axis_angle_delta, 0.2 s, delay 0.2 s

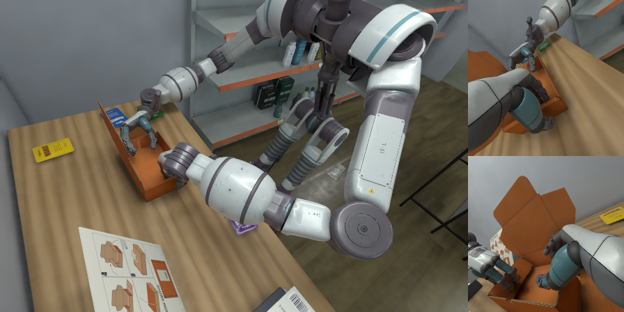R 656 -192 850, 2 94 -34, 99 4 17, 54, tips 23 21 153, 30 95 154, 6 96 155. L 607 -14 832, -1 1 -100, -5 100 1, 42, tips 22 -27 153, 30 -88 155, 6 -90 154. Base. Camera 804 499 1562, -46 -51 -73, -83 54 14

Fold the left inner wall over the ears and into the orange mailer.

right position: 0.0 0.1 -0.4; rotation: 0.97 0.22 -0.04 1.0; thumb: -0.2 -0.1 0.0; index: 0.0 0.0 0.0; middle: 0.0 -0.1 0.0
left position: 0.0 0.5 -0.8; rotation: 0.91 0.14 -0.40 0.1; gripper: 3.2; thumb: 0.0 -0.4 0.0; index: 0.0 0.6 -0.1; middle: 0.0 0.4 0.0
base: 0.0 0.0 0.0
